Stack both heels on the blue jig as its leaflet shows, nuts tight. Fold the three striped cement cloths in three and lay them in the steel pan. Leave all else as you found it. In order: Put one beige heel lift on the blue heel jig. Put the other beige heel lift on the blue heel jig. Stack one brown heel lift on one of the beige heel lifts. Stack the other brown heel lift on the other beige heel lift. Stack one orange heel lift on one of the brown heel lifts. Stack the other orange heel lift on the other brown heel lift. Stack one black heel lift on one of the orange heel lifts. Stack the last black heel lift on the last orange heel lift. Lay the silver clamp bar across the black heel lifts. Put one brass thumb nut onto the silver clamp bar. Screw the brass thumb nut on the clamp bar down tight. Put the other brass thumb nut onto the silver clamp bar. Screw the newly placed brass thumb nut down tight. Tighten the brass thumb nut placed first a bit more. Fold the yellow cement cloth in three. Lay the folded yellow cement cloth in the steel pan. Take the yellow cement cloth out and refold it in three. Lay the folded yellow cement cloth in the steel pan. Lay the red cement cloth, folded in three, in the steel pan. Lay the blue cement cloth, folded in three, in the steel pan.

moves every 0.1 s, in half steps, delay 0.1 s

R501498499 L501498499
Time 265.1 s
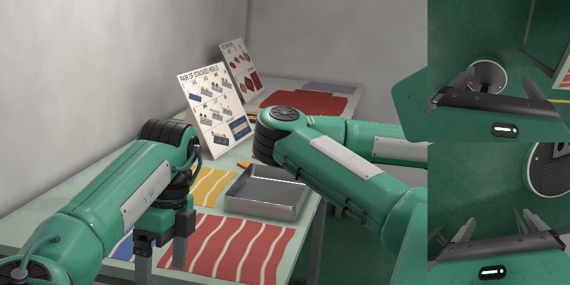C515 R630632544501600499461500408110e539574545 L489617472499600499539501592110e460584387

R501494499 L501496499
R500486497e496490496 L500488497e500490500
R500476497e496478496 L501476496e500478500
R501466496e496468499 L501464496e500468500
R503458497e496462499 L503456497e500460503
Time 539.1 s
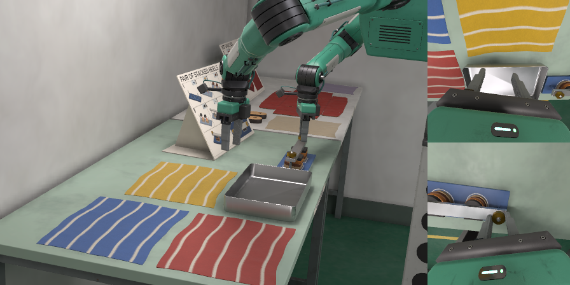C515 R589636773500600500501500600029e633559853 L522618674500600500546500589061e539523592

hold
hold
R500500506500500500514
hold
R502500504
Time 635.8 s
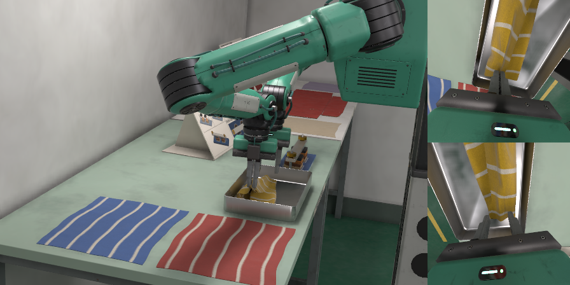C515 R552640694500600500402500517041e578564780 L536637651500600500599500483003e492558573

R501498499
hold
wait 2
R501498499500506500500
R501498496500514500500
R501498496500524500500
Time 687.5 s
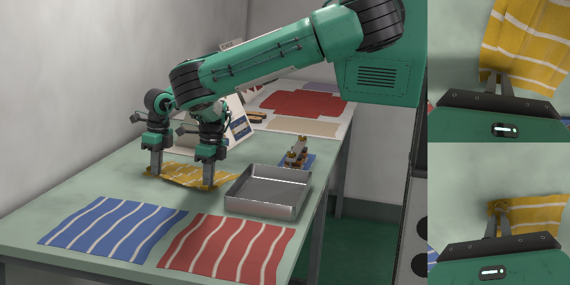C515 R470652705500600500540500592010e548572750 L508651686500600500541500591012e496563600

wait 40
R501500499500500500497 L503502497500500500496
hold
hold
hold
hold
hold
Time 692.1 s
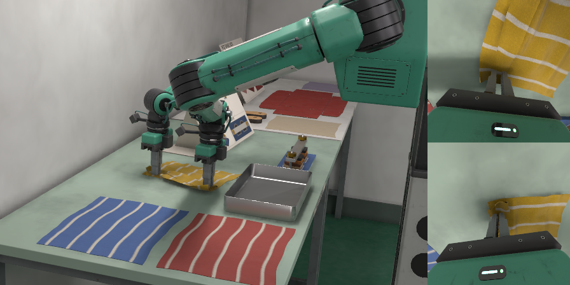C515 R470652705500600500540500592004e548572750 L508651686500600500541500591012e496562600

hold
hold
R501500499500500500495 L503502500501500499495
hold
hold
hold
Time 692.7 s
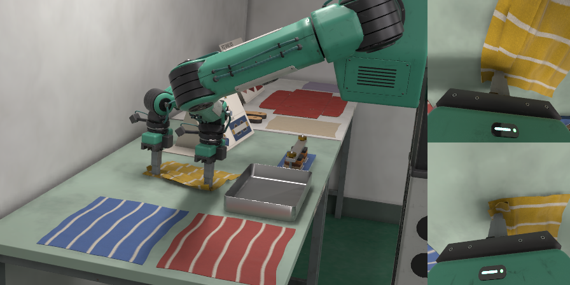C515 R470652705500600500540500592000e548572750 L508651686500600501541499591000e496563600

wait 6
L501500496
R500500494 L500500494
R495500487 L495500487
R494500480 L492500479
R492500476 L491502475
R491500475 L491500475
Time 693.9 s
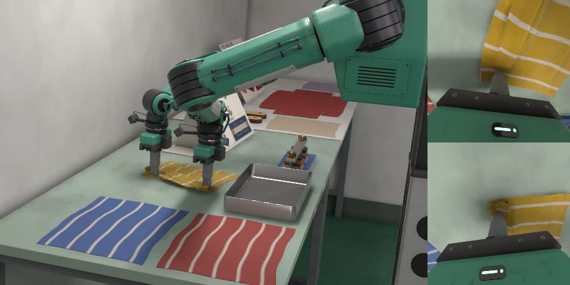C515 R468652702500600500540500592000e546572748 L507651683501600501541499591000e495562596

R491500475 L491500475
R492500476 L491502475
R494500478 L492500479
R494500480 L495500482
L495502487
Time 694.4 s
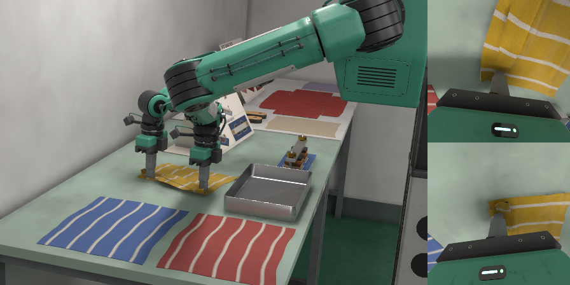C515 R466652697500600500540500592000e544572744 L505651678501600501541499591000e494561592

hold
R501500499
L501500499
R501498499
R501488499 L501492499
R501476501 L499482499
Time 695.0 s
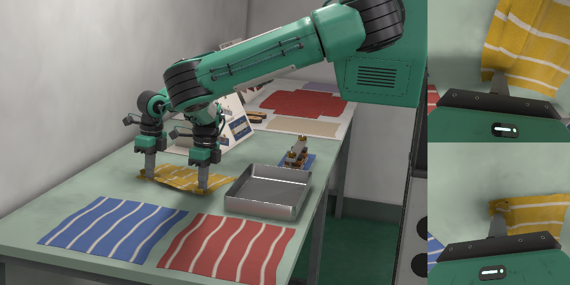C515 R466652696500600500540500592000e543572743 L504651677501600501541499591000e494561591

R509466517 L494470500
R519462538 L487466502
R530466556 L472468504
R539476567 L455472507
R547492569 L445482520
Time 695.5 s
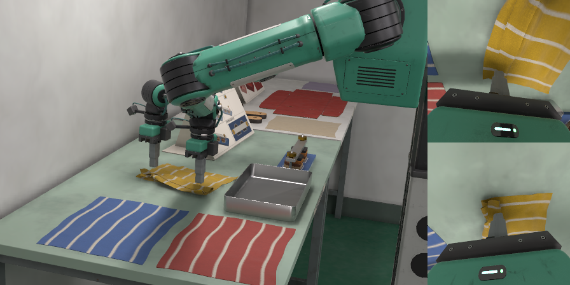C515 R470644705500600500540500592000e550568755 L499644677500600501541499591000e492556590

R553504566 L440494534
R554508565 L438502543
R554510562 L436504544
R545514548 L438504546
R529516530 L440504543
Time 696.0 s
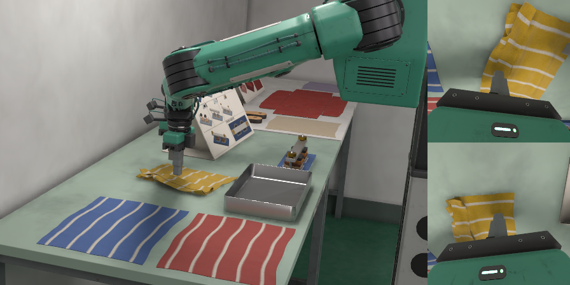C515 R484646723500600500540500592000e564568769 L483643688501600500541499591000e494556602

R515520514 L451510534
R506522503 L467518524
R501518499 L485524510
R500512497 L496524502500500503500
R501508496 L500518497
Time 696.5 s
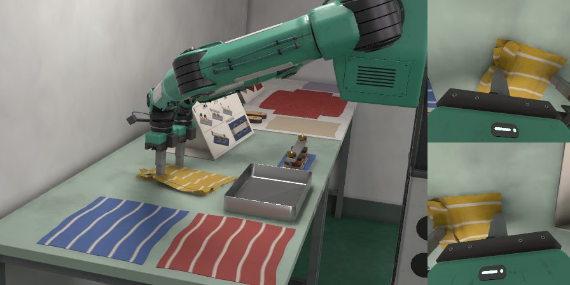C515 R486651726500600500540500592000e565569769 L473648695501600500541499591000e498559612

R503506497 L503512497
R501506499 L503508497
R501504499 L501506499
R501502499 L501504499
hold
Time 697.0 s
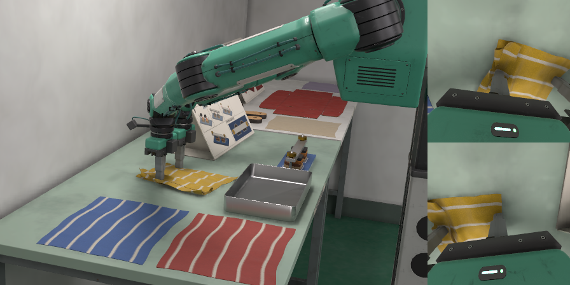C515 R486653726500600500540500592000e565570768 L473651695500600500541500591000e499560613

hold
hold
R503500500 L497502489
R504500504 L492502479
R504500507 L489504471
R504500507 L489504468
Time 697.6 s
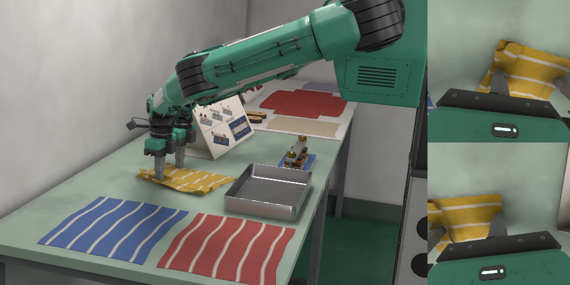C515 R486653727500600500540500592000e566570769 L472651693500600500541500591000e498560610

R506502508 L489504465
R506502508 L486504462
R506502508 L485504464
R507502510 L486504465
R507502510 L491504469
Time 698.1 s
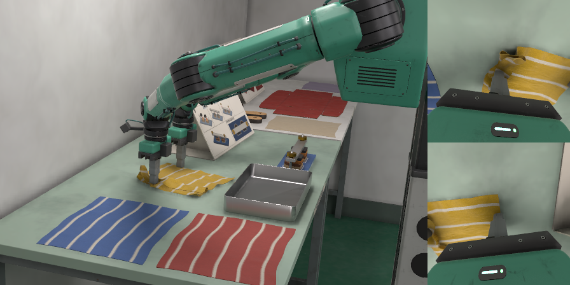C515 R487653728500600500540500592000e567570770 L469651686500600501541499591000e496559604

R506502508 L492504473
L495502482
hold
L500504494
hold
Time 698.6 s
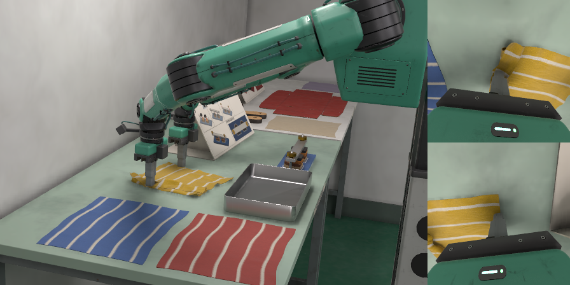C515 R488653730500600499540500592000e567569771 L467651682500600501541499591000e495559600

hold
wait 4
R504502504 L497504486
R506502508 L494504478
R506502511 L489504471
R506502511 L489504468
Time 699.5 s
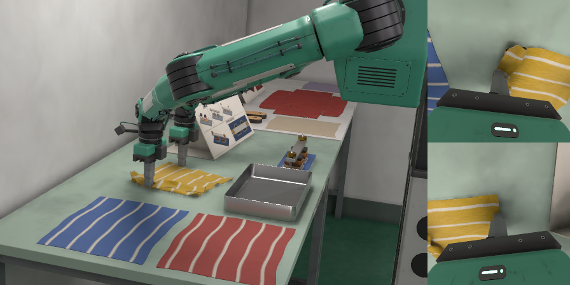C515 R488653730500600499540500592000e568569771 L466651680500600501541499591000e494559599

R506502511 L488504466
R507502510 L489504468
R509500511 L489504468
R507500510 L489502468
R506502511 L489504468
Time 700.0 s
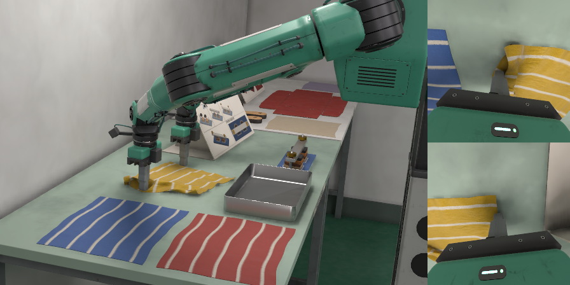C515 R489653733500600500540500592000e569569772 L463652672500600501541499591000e493558593

R506502508501500501500 L488504469
R506502508 L491504472
R504502507 L491504475
hold
L500504492
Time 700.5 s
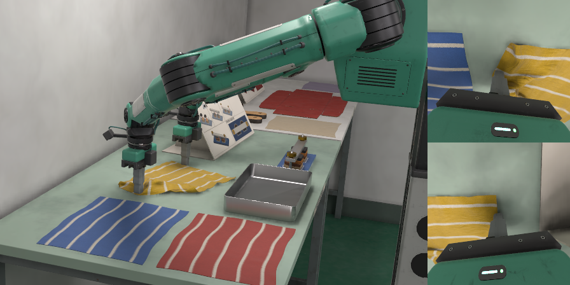C515 R490653735500600500540500592000e571568774 L460652666500600501541499591000e492558587

hold
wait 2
R501490499 L501494496
R503478497 L503482497
R504462493 L506464500
R514450488 L511448503
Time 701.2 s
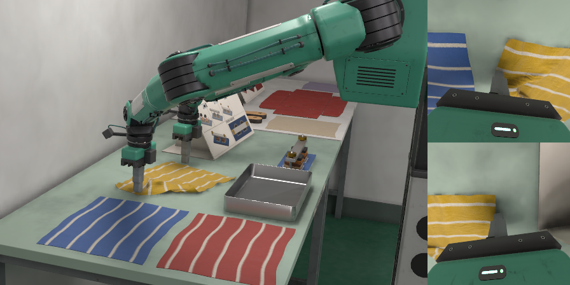C515 R491649735500600500540500592000e572567775 L460648666500600500541500591000e491555586

R524446481 L521442504
R536452476 L533444506
R549468469 L554460507
R561484464 L570476511
R567494461 L582486512
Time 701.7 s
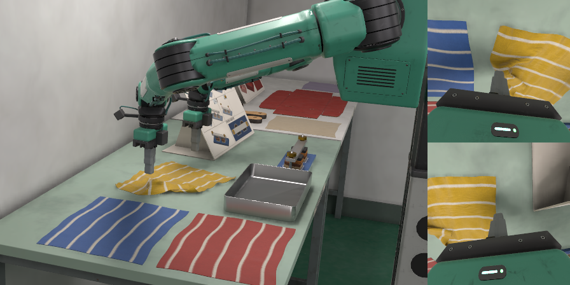C515 R501639728499600500540500592000e578563780 L471637668500600500541500591000e489550582

R570496461 L585488512
R570496458 L588490512e504512504
R567498461 L584490513
R556498467 L570492508
R545498473500500497500 L553494506
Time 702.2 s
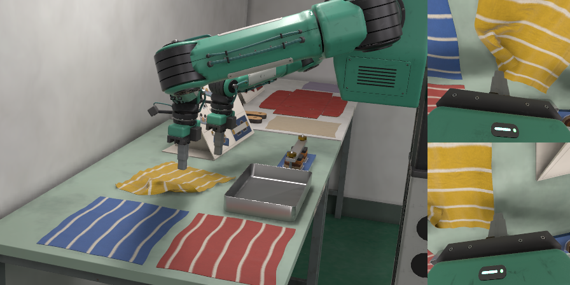C515 R517639720499600500540500591000e584564782 L491634672500600500541500591000e489551582

R524498484 L528496502
hold
L501498499
R501498499
hold
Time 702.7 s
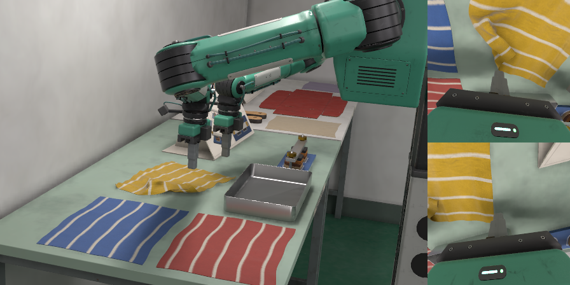C515 R521638717500600500541500591000e586565783 L496634672500600500541500591000e489551584

hold
R505508486 L496512507
R509518473 L489528517
R512526464 L485540527
R512530461 L484542529
R509532470 L488542522
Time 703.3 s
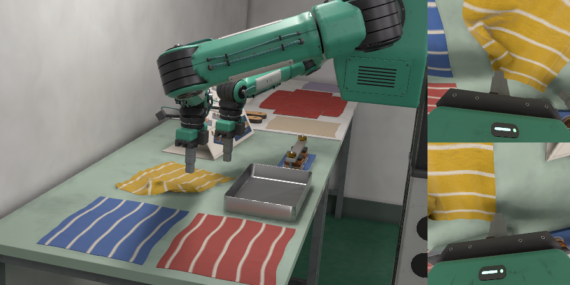C515 R523642713500600500541500591000e585568781 L494639676500600500541500591000e491554588

R508530480 L495538511
R504526490 L500532503
R501524496 L499526499
R501520499e493502496 L500520497
R501514499e493502496 L501514499
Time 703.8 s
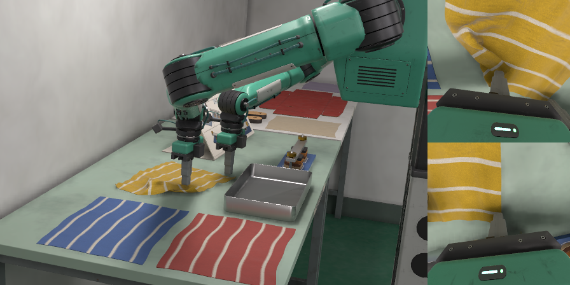C515 R524650708500600500541500591000e584573777 L492649680500600500541500591000e493559593

R499508499 L501508499
R501506499 L501504499
R503504497 L503502497
hold
hold
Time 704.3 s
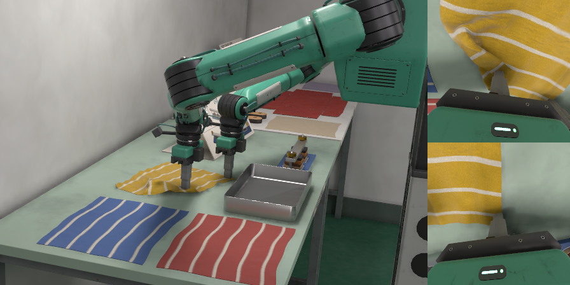C515 R524653708500600500540500591000e583573777 L492651680500600500541500591000e494561593

R504502501 L500502489
R507502504 L499502477
R507502507 L498502468
R509502508 L496504463
R510502510 L495504462
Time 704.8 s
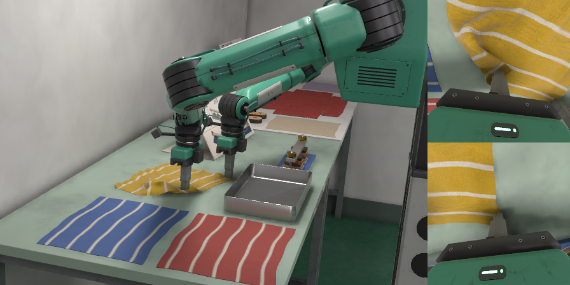C515 R525653710500600500540500592000e585572778 L492651675500600501541499591000e493560589

R512502511 L493504461
R510502512 L496504460
R510502512 L496504460
R512502511 L496504463
R512502511 L496504463
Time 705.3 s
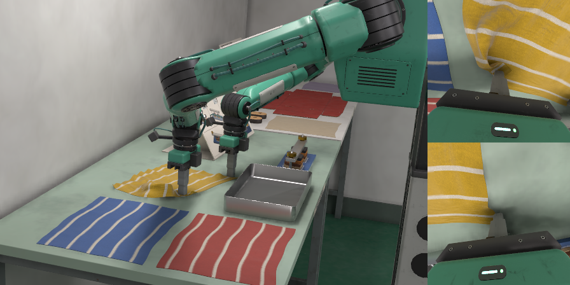C515 R527653712500600499540501591000e587571780 L490651666500600501541499591000e492559580

R510502512 L496506463
R510502512 L496506463
R510502512503500500500 L496504463
R509500511 L498504465
R510500510 L498504468
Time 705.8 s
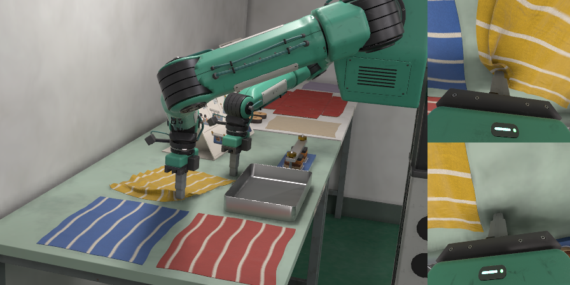C515 R529653715500600500541500591000e589570781 L489651659500600501541499591000e492558574

R509500508 L496504469
L499506477
hold
hold
hold
R501488499
